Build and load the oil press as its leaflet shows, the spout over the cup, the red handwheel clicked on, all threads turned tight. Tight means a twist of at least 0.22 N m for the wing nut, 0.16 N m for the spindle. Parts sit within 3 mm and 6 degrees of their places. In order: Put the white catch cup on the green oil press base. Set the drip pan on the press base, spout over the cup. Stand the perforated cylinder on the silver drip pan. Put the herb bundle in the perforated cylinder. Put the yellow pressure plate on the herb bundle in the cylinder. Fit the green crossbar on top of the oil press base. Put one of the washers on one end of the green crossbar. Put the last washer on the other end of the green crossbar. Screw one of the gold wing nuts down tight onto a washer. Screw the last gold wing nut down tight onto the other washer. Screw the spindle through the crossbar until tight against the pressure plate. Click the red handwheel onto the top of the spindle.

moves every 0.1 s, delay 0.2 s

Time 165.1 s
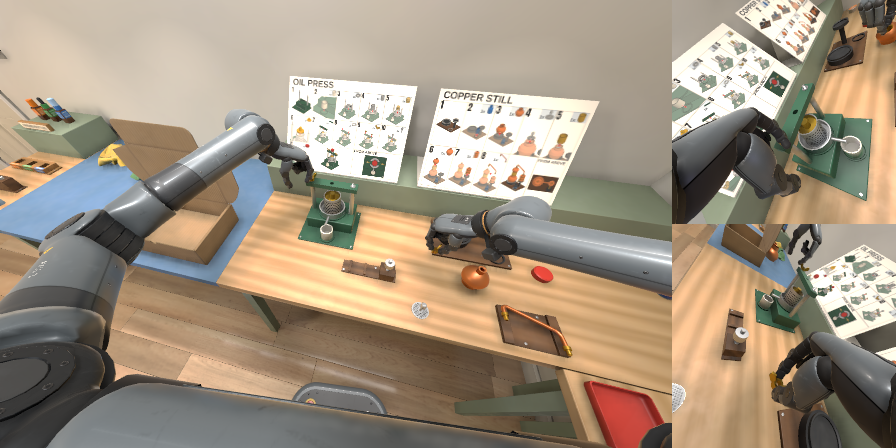C550 R571631340500600500431500572003t517532624i524557624m506545564r486543556e626544252 L471612390501600499418501443025t516485623i526430624m506456575r487459566e406574302

R498499502 L498499502t500502500i500496500
R494497505 L498494502t500508500i501489501
R487493511 L498487500i501486501
R479489518 L498479496i501486501
R471486525500501500500 L496479490500498500500i501489500
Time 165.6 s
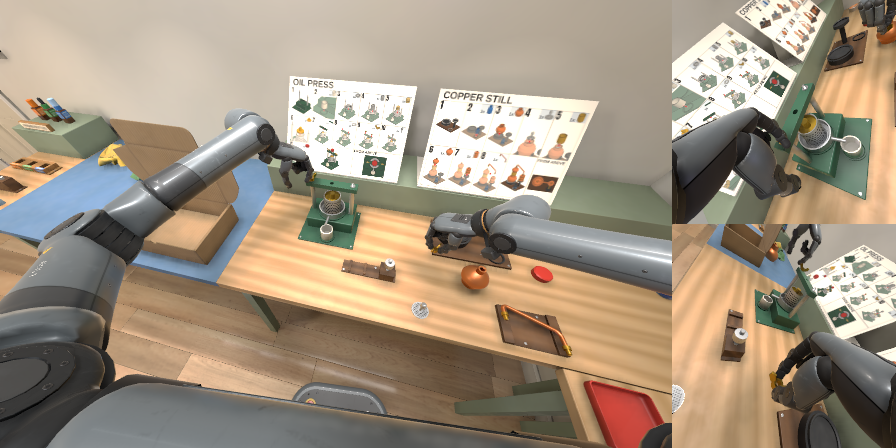C550 R570630341500600500431500572003t517532624i524557624m506545564r486543556e626544253 L471611390501600499418500443028t516487623i526428624m506456575r487459566e406574302

R465482531 L493488479500497500500i500497500
R460480533 L488501470500496500500
R459478534500501500500 L485516463500496500500i500502500
R460479534e477503538 L484526460500496500500
R460479534e475500537 L485531460500495500500
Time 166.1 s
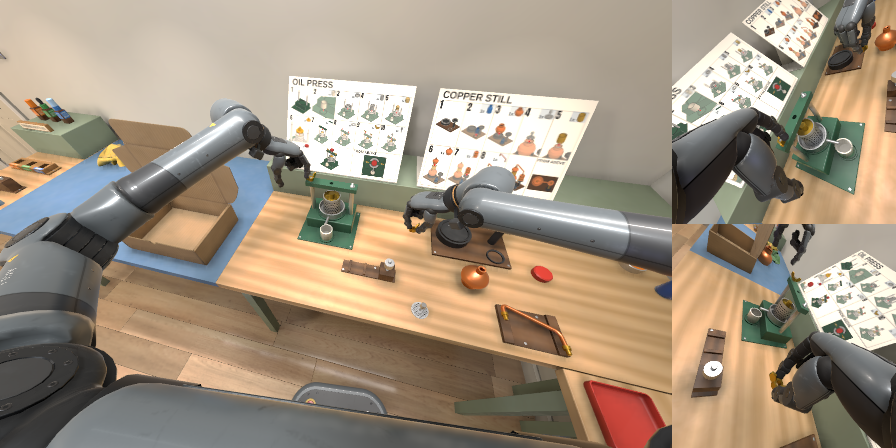C550 R554622354500600500432500573003t517532624i524557624m506545564r486543556e621548267 L467604382501600500421500439041t516493623i527414625m506456575r487459566e397571296

R460479534501501500500e471499536 L486533461500495500500
R461479534 L487533463499496500500
R461479534 L489532467499497500500
R461481534501501500500 L491529475500498500500
R464484532 L494523484500498500500
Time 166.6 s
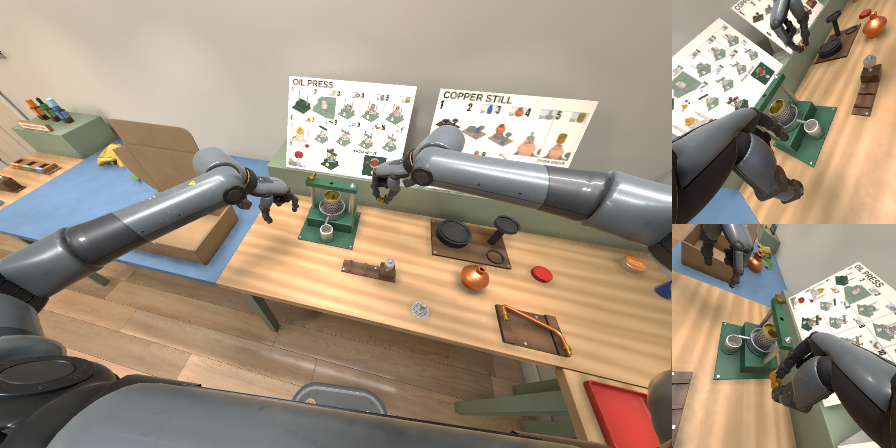C550 R534612371500600500433500574003t517532624i524557624m506545564r486543556e606549287 L460619363500600501426501433041t516493623i527415625m506456575r487459566e384573276

R471489526 L497516492
R479494519 L500509497
R488499511
R495501506
R499501502 L500500500
